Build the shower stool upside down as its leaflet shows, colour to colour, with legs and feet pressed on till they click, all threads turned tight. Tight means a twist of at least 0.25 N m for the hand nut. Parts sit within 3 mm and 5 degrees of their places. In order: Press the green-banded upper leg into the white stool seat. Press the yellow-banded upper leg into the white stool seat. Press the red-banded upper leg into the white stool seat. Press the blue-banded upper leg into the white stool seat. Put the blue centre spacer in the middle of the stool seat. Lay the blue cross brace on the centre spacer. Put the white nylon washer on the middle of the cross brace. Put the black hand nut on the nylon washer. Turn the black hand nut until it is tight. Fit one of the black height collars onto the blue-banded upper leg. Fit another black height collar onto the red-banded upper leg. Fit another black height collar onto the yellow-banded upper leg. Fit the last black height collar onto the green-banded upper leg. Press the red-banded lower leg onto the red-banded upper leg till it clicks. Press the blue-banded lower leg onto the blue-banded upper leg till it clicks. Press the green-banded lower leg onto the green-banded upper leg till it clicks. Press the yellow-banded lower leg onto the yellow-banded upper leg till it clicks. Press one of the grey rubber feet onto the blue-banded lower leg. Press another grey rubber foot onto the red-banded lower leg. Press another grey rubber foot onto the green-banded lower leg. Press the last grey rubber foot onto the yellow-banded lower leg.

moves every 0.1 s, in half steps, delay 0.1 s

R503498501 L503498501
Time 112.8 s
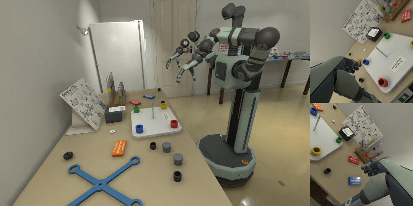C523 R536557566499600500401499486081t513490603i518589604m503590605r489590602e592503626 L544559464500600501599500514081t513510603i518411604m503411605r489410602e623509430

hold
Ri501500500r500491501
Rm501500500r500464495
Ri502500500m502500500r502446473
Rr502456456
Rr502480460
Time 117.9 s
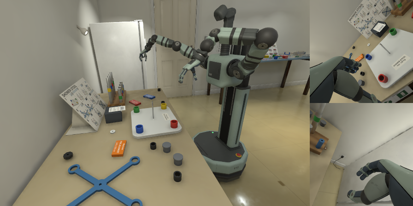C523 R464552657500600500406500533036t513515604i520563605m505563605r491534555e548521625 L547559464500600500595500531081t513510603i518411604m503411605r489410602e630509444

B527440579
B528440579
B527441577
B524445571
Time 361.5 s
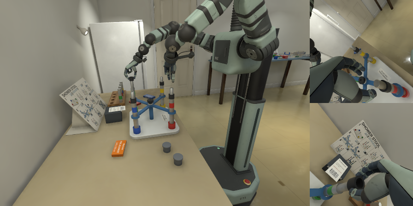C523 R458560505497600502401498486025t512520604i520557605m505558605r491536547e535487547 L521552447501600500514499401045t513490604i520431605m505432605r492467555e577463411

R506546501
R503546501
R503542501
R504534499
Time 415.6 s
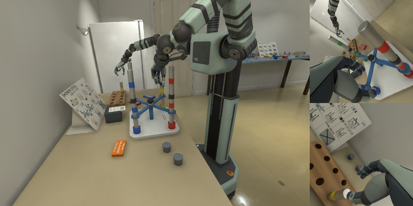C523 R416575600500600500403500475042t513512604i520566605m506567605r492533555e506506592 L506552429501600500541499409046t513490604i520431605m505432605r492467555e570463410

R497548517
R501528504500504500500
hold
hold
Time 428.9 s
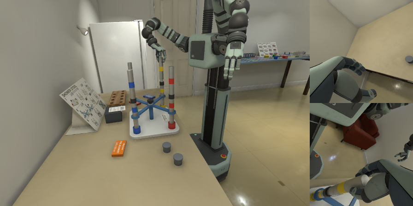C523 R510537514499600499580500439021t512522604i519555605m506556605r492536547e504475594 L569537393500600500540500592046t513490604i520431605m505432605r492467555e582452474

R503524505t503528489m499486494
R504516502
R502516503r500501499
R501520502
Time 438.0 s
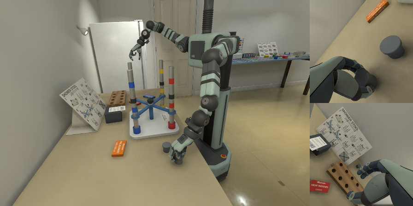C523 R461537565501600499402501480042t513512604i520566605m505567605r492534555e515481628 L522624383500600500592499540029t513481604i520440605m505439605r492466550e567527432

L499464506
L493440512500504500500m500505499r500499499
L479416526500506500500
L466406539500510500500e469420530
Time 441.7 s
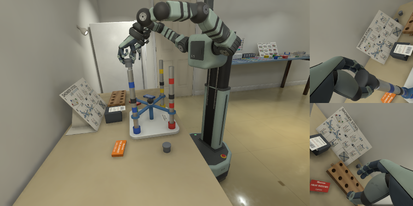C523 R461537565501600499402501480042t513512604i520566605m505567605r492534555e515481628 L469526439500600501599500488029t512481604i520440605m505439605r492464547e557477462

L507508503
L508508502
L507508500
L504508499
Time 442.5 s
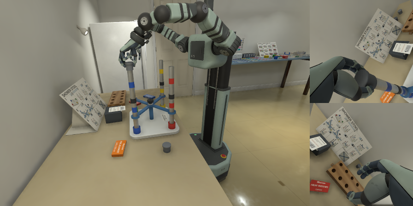C523 R461537565501600499402501480042t513512604i520566605m505567605r492534555e515481628 L470530439500600500599500488029t512481604i520440605m505439605r492464547e557476464

L504506499
L504498499t502490498
hold
hold
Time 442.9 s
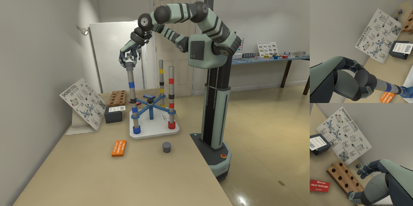C523 R461537565501600499402500480042t513512604i520566605m505567605r492534555e515481628 L470530439500600500599500488029t512481604i520440605m505439605r492464547e556476464

hold
hold
hold
L504508499t501487497i499507498m500507497
L504516499499500503500t502476493i499513497m500512496r500500501
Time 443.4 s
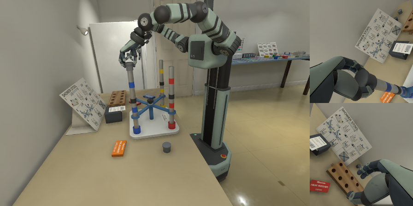C523 R461537565501600499402501480042t513512604i520566605m505567605r492534555e515481628 L470530439500600500599500488029t513481604i520440605m505439605r492464547e556476464

L504524499t503468487i498517495m500516494
L504530499r500499500
L505532497t504467487i498517495m499517494
L503524498t504468487
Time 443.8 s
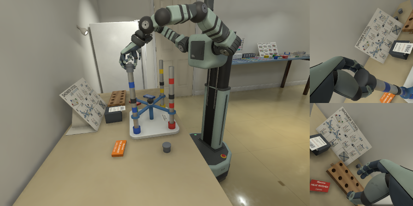C523 R461537566501600499402500480042t513512604i520566605m505567605r492534555e515481628 L470534439499600500599501488028t512480604i520441605m506439605r492464548e556476465

L506524501
L506532498
L503532498
L502528496
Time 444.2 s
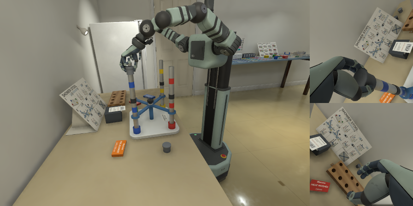C523 R461537566500600499402500480042t513512604i520566605m505567605r492534555e515481628 L470536439497600499599503488027t513480604i521441605m504439605r492463547e555477465

L502516496
L505504497
L503498498
L506494498
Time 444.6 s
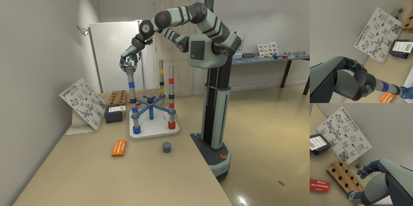C523 R461537565501600499402501480042t513512604i520566605m505567605r492534555e514481627 L470535439498600499599502488027t513480604i521441605m504439605r492463547e555477465

L506492498
Lt502470489i497515496m500516495r500500499
Lt502469487i497516495m500517494
Lt503467486i497517495m500518493
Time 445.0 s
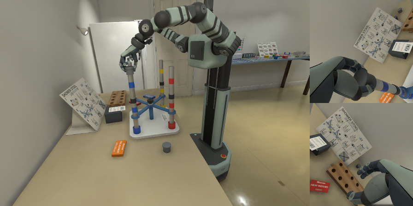C523 R461537565501600499402501480042t513512604i520566605m505567605r492534555e515481628 L470535439498600500599502488028t514480604i521441605m504439605r492463547e556477465

hold
hold
L504498499500500500500
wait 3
L504498499500500500500
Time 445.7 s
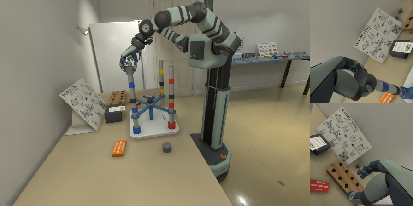C523 R461537565501600499402501480042t513512604i520566605m505567605r492534555e515481628 L470535439498600500599502488027t514480604i521441605m504439605r492463546e556476465

hold
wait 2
L504496499t501476492i498512497m500513496
L506494498501498497500t500493498i499503499m500504499
Lt500501500i500499500m500499500
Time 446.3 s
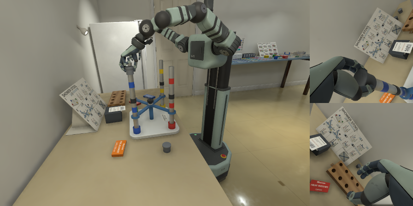C523 R461537565501600499402501480042t513512604i520566605m505567605r492534555e515481628 L470535439498600500599502488028t513480604i521441605m504439605r492463546e556476465

hold
hold
L504496499t500500499i500499500m500499500
Lt500502500i500497500m500497500
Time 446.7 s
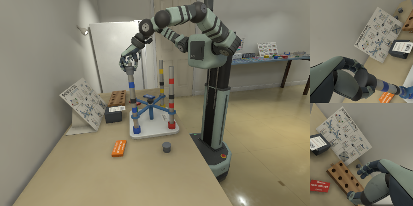C523 R461537565501600499402501480042t513512604i520566605m505567605r492534555e515481628 L470535439499600500599501488033t514483604i521439605m504437605r492463546e556476465

Lt500508500i499493500m500493500r500501503
Lt499512500i498490500m501490500r500502505
Lt499511500i499489500m501489500r500502506
Li499493500m501493500r500502505
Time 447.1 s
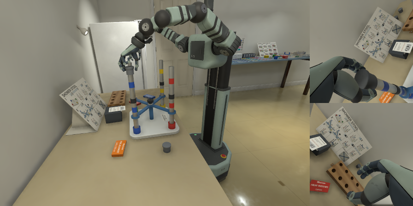C523 R461537565501600499402500480042t513512604i520566605m505567605r492534555e515481628 L470534439499600500599501489050t513491604i520430605m504428605r492465550e556476465

L504498499i500497500m501498500r500501504
L504490499t500501500m500501500
L504480499500502500500m500502500
L503472501r500500501
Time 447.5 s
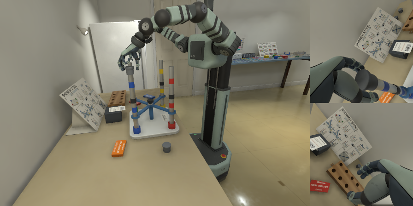C523 R461537565501600499402501480042t513512604i520566605m505567605r492534555e515481628 L470533439499600500599501488059t513496604i520426605m505424605r492466555e556476465

L504464499
L513454491500496500500
L526448481500492500500
L552466459500482500500
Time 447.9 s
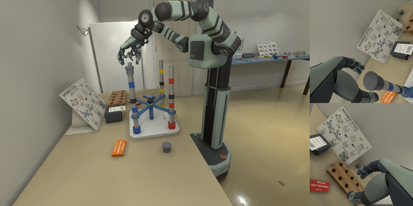C523 R461537565501600499402501480042t513512604i520566605m505567605r492534555e515481628 L471525438499600500599501489058t513496604i520426605m505425605r492466555e558475464

L576494438500474500500
L580536435500474500500
L571568444499476498500
L559590451499480498500
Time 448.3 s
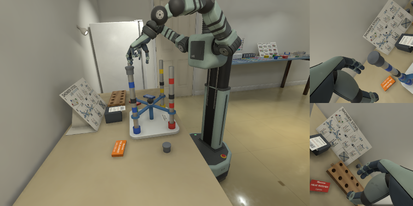C523 R461537565501600499402500480042t513512604i520566605m505567605r492534555e515481628 L485527427499600500600501506058t513496604i520426605m505425605r492466555e564466466

L552598456499482498500
L549600458500484500500
L547598462500484500500
L546602465500484500500
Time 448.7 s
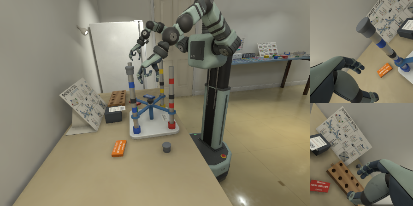C523 R461537565501600499402501480042t513512604i520566605m505567605r492534555e515481628 L495548417499600500598501519058t513496604i520426605m505425605r492466555e563468465

L544604469499486498500
L539608472499488498500
L531610475500490500500
L530610476500490500500
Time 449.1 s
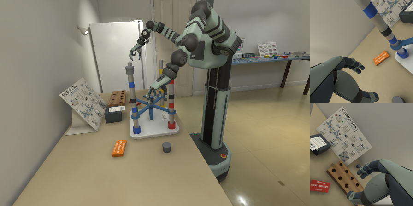C523 R461537565501600499402500480042t513512604i520566605m505567605r492534555e515481628 L503570411500600500596500528058t513496604i520426605m505426605r492466555e559476459

L531608477500490500500
L532610479500490500500e480580466
L529610479500490500500
L527608480500492500500
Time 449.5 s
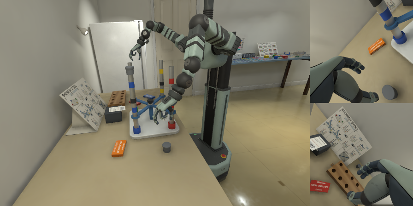C523 R461537565501600499402500480042t513512604i520566605m505567605r492534555e515481628 L508593406501600500594499535058t513496604i520426605m505426605r492466555e555490452

L522602483500494500500
L515584490
L508560497498498501500
L503528501
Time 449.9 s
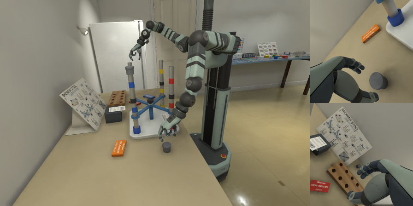C523 R461537565501600499402501480042t513512604i520566605m505567605r492534555e515481628 L512613403501600500592499538058t513496604i520426605m505426605r492466555e554507446

L503508501
hold
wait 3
L501498502
hold
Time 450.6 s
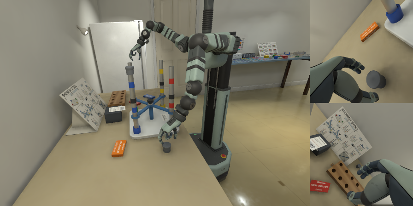C523 R461537565501600499402501480042t513512604i520566605m505567605r492534555e515481628 L512615403501600500592500539058t513496604i520426605m505426605r492466555e554511445

L500498500
L500498500
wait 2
L497520502
L493544504501498502500
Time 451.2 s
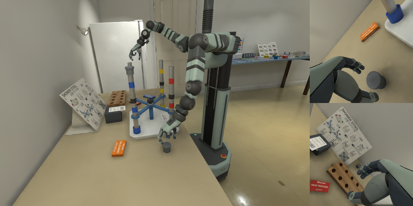C523 R461537565501600499402501480042t513512604i520566605m505567605r492534555e515481628 L512615403501600500592500539058t513496604i520426605m505426605r492466555e554511445

L496556505
L498548501t500497500i500501500m500502500
L502528499t500494500i500505500m500505500
L503508501t500491500i500508500m500508500
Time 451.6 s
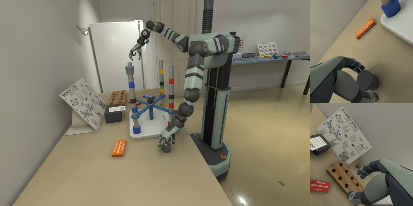C523 R461537565501600499402501480042t513512604i520566605m505567605r492534555e515481628 L510625403500600500592500539057t513496604i520426605m505426605r492466555e554520444

Lt500489500i500510500m500510500
Lt500488500i500511500m500511500
Lt500490500i500511500m500512500
Lt500495501i500506500m500503500
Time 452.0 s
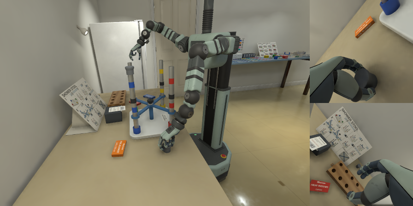C523 R461537565501600499402500480042t513512604i520566605m505567605r492534555e515481628 L511626403500600500592500539035t513484604i520436606m505436606r492466555e554521444

Lt500499500i500501500m500501499
Lt501493498i499501499m500502498r500500498
Lt501489497i499504499m500505498
Lr500500497
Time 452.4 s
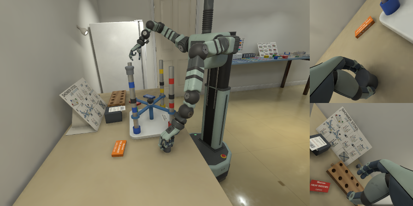C523 R461537565501600499402501480042t513512604i520566605m505567605r492534555e515481628 L510626403500600500592500539032t513484605i520439606m505438606r492466555e554521444

Lt500489498i499507498m500507498
Lt500490498r500500498
L503490501r500500498
L503482501i500506499r500500498
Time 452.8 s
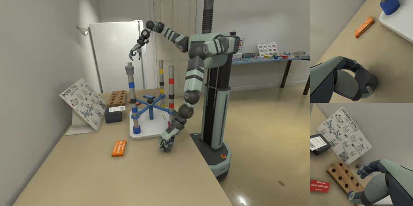C523 R461537565501600499402501480042t513512604i520566605m505567605r492534555e515481628 L510626403500600500592500539029t513481604i520440605m505440605r492466552e554521444

L500482500
L500486500r500500498
L503480501
L503470501
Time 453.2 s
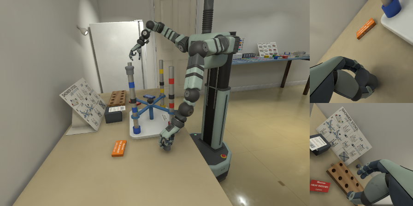C523 R461537565501600499402500480042t513512604i520566605m505567605r492534555e515481628 L510623403500600500592500539029t513481604i520441605m505440605r492466550e554518444

L503468501i499505499r500499498
L503472501
L503484501
hold
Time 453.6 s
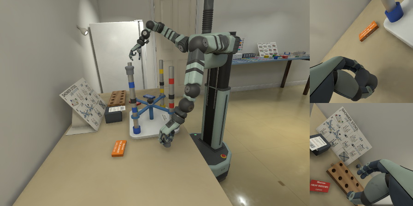C523 R461537565501600499402501480042t513512604i520566605m505567605r492534555e515481628 L511618403500600500592500539029t513481604i520441605m505440605r492466548e554513445

Lr500499499
hold
B500499501
B498496507
B495488518
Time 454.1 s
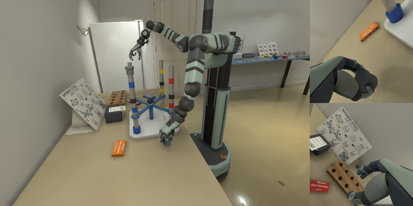C523 R461537565501600499402501480042t513512604i520566605m505567605r492534555e515481628 L511617403500600500592500539029t513481604i520441605m505440605r492464547e554512445

L501496502 B491479532
B487470545
B484463557
B482456567
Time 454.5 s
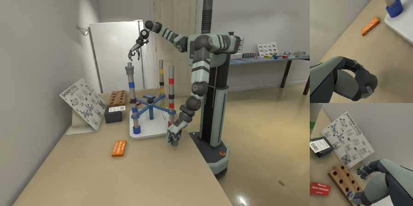C523 R459537561501600500404501472042t513512604i520566605m505567605r492534555e508481629 L522617404500600500588500547029t513481604i520441605m505440605r492464547e562512450

B481452573
B480449577
B480448579
B480448579
